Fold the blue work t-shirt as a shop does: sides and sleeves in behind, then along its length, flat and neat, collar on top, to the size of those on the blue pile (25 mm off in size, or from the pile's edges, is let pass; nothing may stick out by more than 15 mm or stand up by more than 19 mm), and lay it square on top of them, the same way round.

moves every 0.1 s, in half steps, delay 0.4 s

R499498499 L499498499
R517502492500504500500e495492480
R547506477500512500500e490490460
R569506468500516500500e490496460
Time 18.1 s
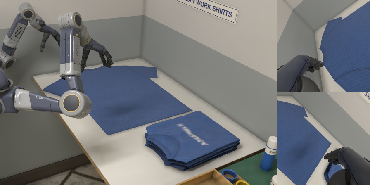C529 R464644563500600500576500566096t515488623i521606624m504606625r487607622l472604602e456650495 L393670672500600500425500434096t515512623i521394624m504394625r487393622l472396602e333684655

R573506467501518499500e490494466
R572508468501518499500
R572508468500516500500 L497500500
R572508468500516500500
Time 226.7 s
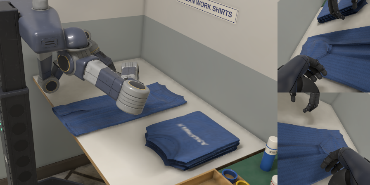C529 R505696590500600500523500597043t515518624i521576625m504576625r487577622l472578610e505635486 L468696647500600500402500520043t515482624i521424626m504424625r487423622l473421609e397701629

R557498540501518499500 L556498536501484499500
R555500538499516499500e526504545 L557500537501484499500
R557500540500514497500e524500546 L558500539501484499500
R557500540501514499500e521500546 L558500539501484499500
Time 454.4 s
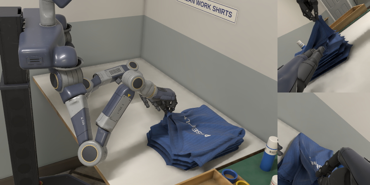C529 R542679542527596512588471537000t513541625i525550626m506552625r490543556l478542551e472697489 L527713592523593471443537573029t556396575i527357597m504347602r483355598l460377585e447680578

R487506512 L487500515
R487508512 L484500518
R487508510 L484500521
R486510511 L485498519e507498504
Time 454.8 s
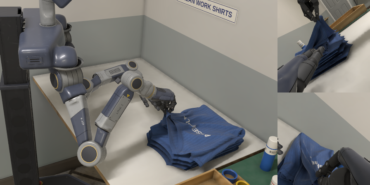C529 R541680543527596512588471537000t513541625i525550626m506552625r490543556l478542551e471697490 L526713594523593471443537573029t556396575i527357597m504347602r483355598l460377585e447680578

R485512514 L485498519
R485512514 L484498518
R485514514 L484500518
R487516512 L484498518
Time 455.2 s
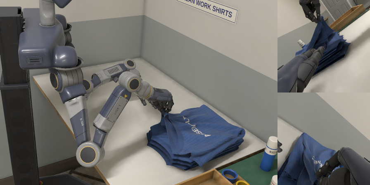C529 R539682545527596512588471537000t513541625i525550626m506552625r490543556l478542551e470699491 L523713597523593471443537573029t556396575i527357597m504347602r483355598l460377585e447682579

R487516512 L485500517
R485516514e484512507 L488500514
R485518514e483512508 L490500512
R487518512e480516516
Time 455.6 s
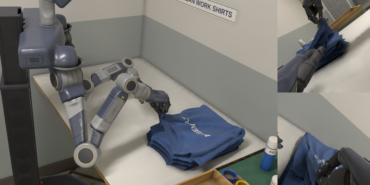C529 R536685548527596512588471537000t513541625i525550626m506552625r490543556l478542551e467702494 L520713601523593471443537573029t556396575i527357597m504347602r483355598l460377585e448682580

R487520510500502500500e477516522
R487520510
R488520511
R490520510
